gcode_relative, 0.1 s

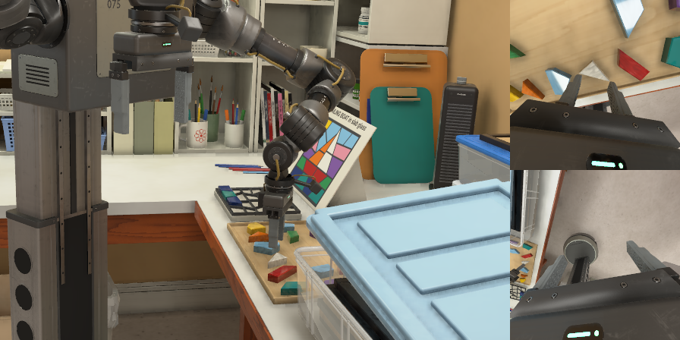R 512 -348 468, 0 0 -100, 0 -100 0, 110. L 311 289 70, 0 0 -100, 36 -93 0, 48. Base. Camera 1233 -1107 673, -56 79 -25, 81 59 5

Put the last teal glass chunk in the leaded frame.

T2 G91 G1 X23.7 Y-18.7 Z0.1 A-0.2 B-0.4 C4.2 S48.4
